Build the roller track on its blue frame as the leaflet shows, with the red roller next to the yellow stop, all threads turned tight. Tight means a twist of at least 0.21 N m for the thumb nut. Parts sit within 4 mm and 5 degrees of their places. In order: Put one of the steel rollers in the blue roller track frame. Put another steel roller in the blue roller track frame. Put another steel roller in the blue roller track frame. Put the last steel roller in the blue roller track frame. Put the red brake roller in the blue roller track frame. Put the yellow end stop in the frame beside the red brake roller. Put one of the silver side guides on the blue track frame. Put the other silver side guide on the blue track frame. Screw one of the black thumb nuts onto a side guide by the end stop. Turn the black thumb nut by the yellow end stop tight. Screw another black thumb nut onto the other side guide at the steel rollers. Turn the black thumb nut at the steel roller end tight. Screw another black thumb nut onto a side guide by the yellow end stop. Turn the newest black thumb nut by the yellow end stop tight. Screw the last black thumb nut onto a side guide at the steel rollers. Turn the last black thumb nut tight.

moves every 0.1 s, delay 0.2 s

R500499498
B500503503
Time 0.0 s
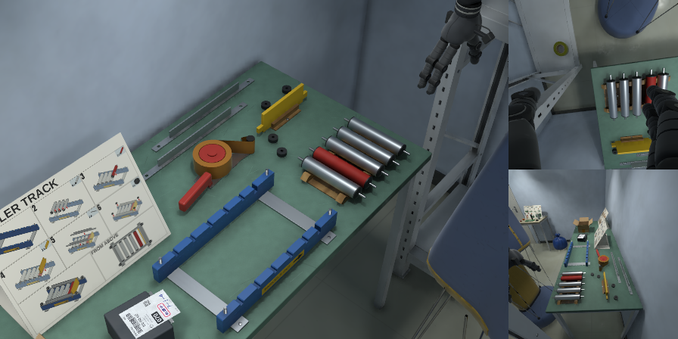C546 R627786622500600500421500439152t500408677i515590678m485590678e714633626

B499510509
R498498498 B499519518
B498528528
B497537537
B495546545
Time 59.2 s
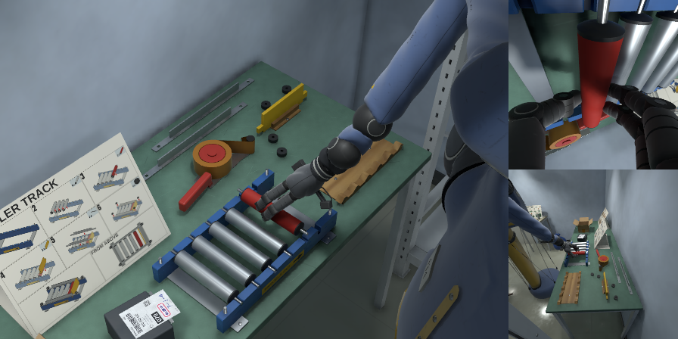C546 R511840552439579505441458431030t500473676i515526678m485525678e622684585

R500503499
R501508499
R501510499500500501500
R501507499
R501505499
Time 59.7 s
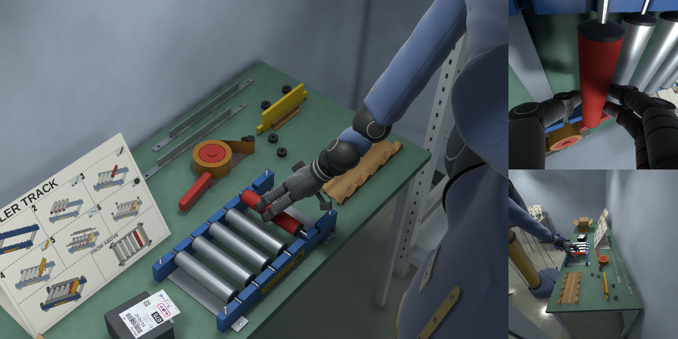C546 R511841552439579506441459431030t500473676i515526678m485525678e621686585

R501504499
R501504498
R501504498
hold
R501499499
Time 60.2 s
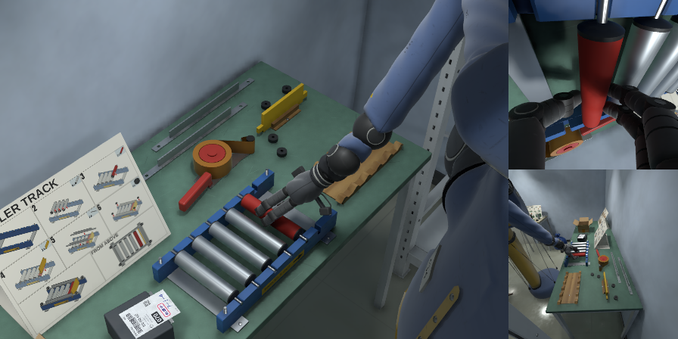C546 R511846553438578506441458431030t500473676i515526678m485525678e620690586

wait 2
Rt500514496i500489497m500489497
Rt500501500i500499500m500499500
Rt500499500i500501500m500501500
Rt500498500i500503500m500503500
Rt500497500i500503500m500504500
Rt500497500i500503500
hold
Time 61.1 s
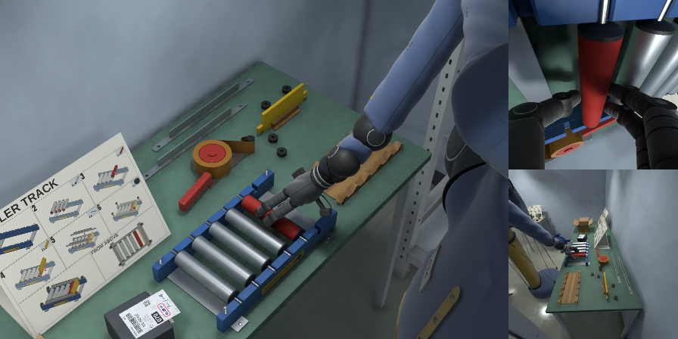C546 R511846552438578506441458431035t500471677i515528678m485528678e620690586

Rt500498500m500502500
Ri500501500
hold
R501495500
R503487501
R504479504t500509500i500492500m500492500
R505474507501501500500t500503499i500498499m500498499
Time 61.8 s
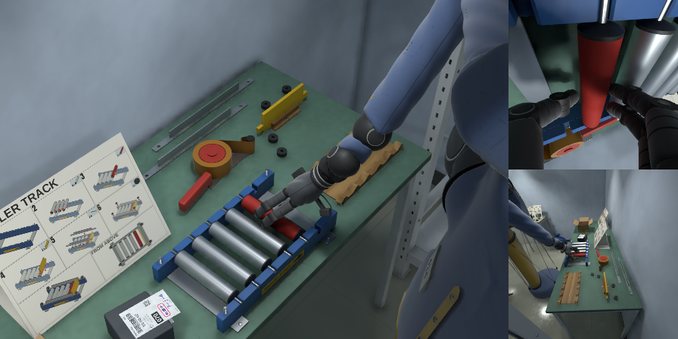C546 R511846553438578506441458431042t500467677i515531678m485532678e620690586

R505473515501504499500t500512497i500491498m500491498
R505475526500509497500t500505500i500495500m500495500
R504479534500514496500t500503501i500497501m500497501
R504485537500517495500t500501501i500498501m500498501
R503491538501518494500t500505499i500496499m500496499
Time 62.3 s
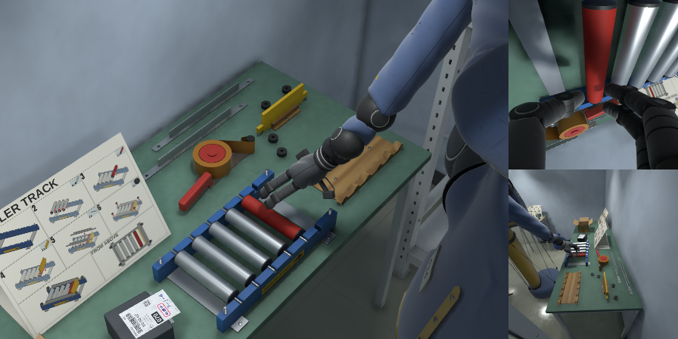C546 R514834560440579510436460435025t500477675i515524677m485524677e624677584

R503495538501518494500t500515495i500489497m500489497e502501500
R502496538501518494500t500502499i500498499m500498499e502507500
R502496537501518494500t500495502i500502501m500501501e499510501
R502497538501519494500m500504502e496511502
R501496538501519494500
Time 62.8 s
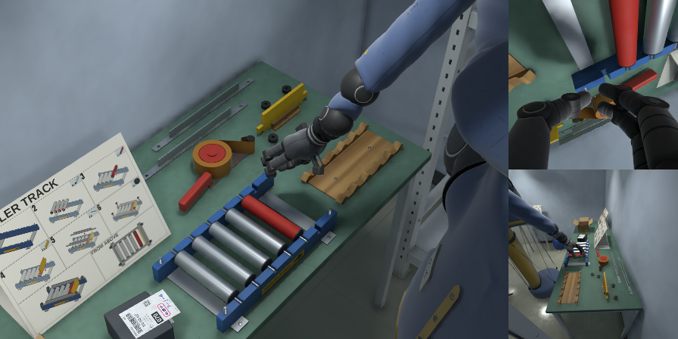C546 R516830581454584527415467459008t500486673i515517676m485517676e626673583

R501497538501518493500
R500496538501518493500
R501497538501519494500
R502498538501519494500
R501497538501518493500
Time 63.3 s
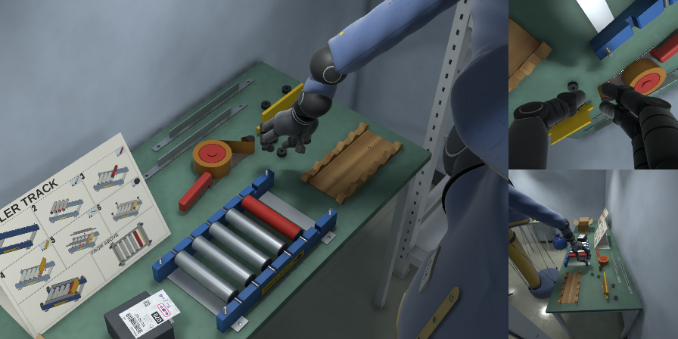C546 R517829602474588539403476489021t500478677i515521678m485521678e623680585

R500497539501518493500
R500497539501519493500
R501498539501519493500
R501498538501518494500
R501498539501519494500
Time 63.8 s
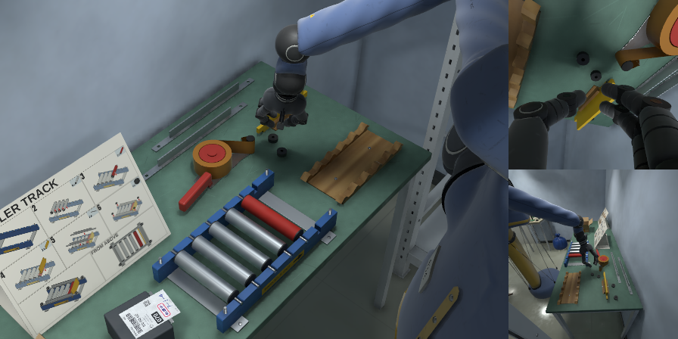C546 R518828624497590544403486522021t500477677i515521678m485521678e614693587

R501498539501519493500e463537499
R500499538501518493500e457535498
R500500539502516494500e457534496
R501504539502514495500
R502507532501510496500
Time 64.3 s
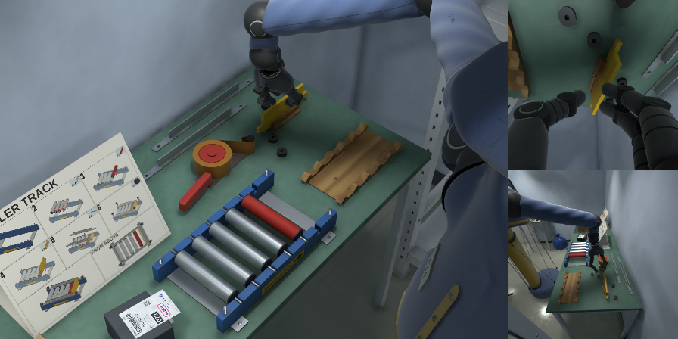C546 R520828646521589541415496553021t500478677i515521678m485521678e599709587

R501509521501505498500
R501507510
R501503503
hold
hold
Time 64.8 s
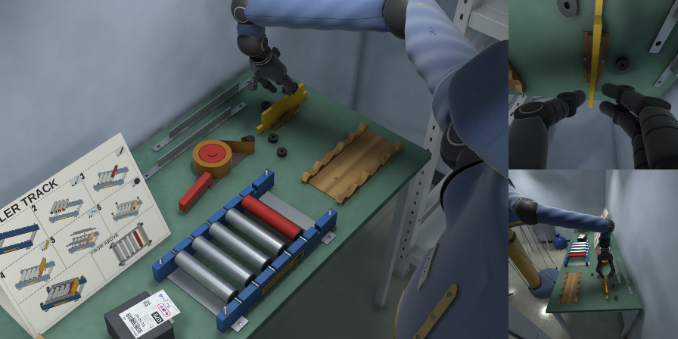C546 R521832660532587537425500566021t500477677i515521678m485521678e586719585

hold
hold
hold
R500499498
hold
hold
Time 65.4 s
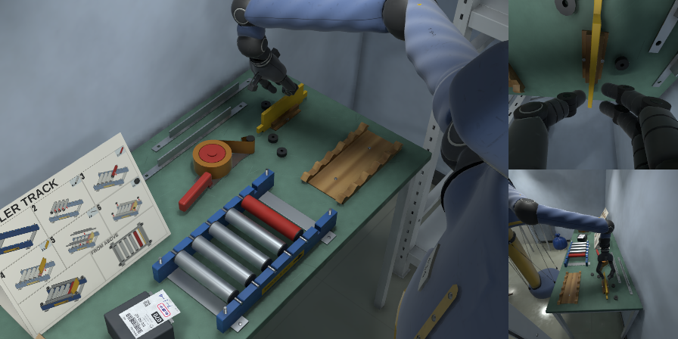C546 R520832661532587538424500565021t500477677i515521678m485521678e586719585

hold
R503506499500501500500
R505514499
R504523498
R503525498
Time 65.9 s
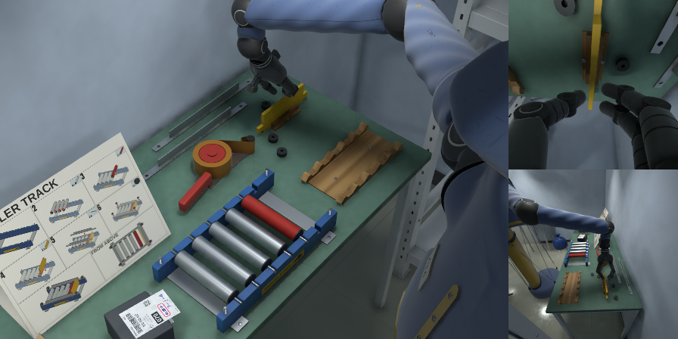C546 R521835661532587537425500566021t500477677i515521678m485521678e585720585

R502522498
R501514499
R501506499
R501500498
hold
